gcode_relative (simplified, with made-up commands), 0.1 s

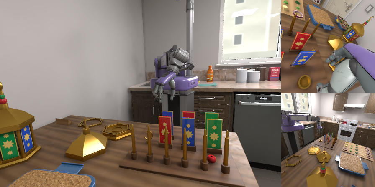R 557 283 1031, 0 0 -100, 91 -40 0, 57, tips 15 12 122, 21 83 123, 4 84 123, -12 85 119, -28 86 105. Base. Camera 1190 643 1200, -76 -62 -19, -62 78 -6

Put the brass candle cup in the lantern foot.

G91 G1 X0.2 Y1.3 Z-22.1 A0.0 B0.0 C0.0 S59.1
M100 (little) 1.0 -2.0 1.0
